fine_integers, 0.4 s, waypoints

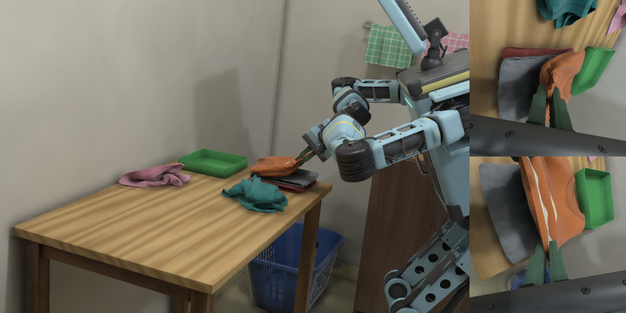R 452 -112 916, 68 -1 -73, 71 -22 67, 7. L 489 12 915, 59 -35 -73, 71 -21 67, 7. Base. Camera 486 2087 1461, 11 -96 -26, -99 -13 8
45187,-11222,91636,19959,15933,7737,684,48898,1247,91516,19882,13965,3950,709,0,0,0

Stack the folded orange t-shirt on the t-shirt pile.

43624,-10758,89128,19715,15832,7835,549,47451,1781,89060,19614,13833,4221,440,8,12,0
